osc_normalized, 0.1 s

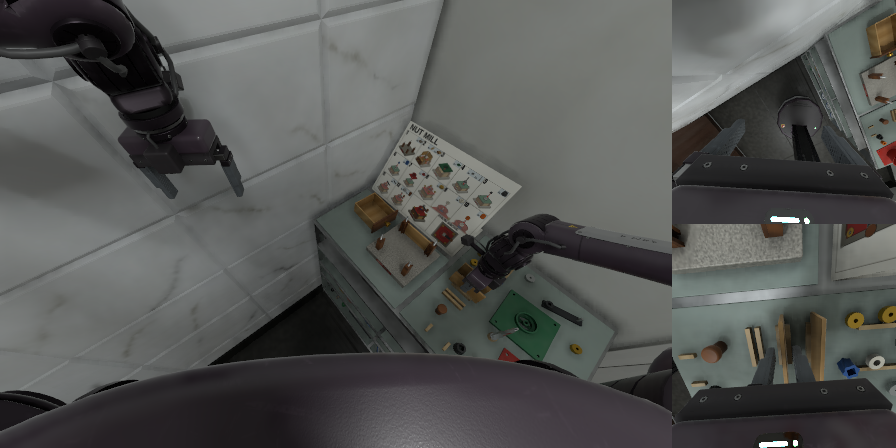R 366 -418 58, 0 0 -100, 57 -82 0, 24. L 428 219 440, 0 0 -100, 0 -100 0, 110. Base. Camera 127 -5 745, 58 -2 -82, -4 -100 0

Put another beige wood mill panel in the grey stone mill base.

[0.000, -0.001, -0.034, 0.000, 0.000, 0.000, 0.56, 0.000, 0.000, 0.000, 0.000, 0.000, 0.000, -1.00, 0.000, 0.000, 0.000]
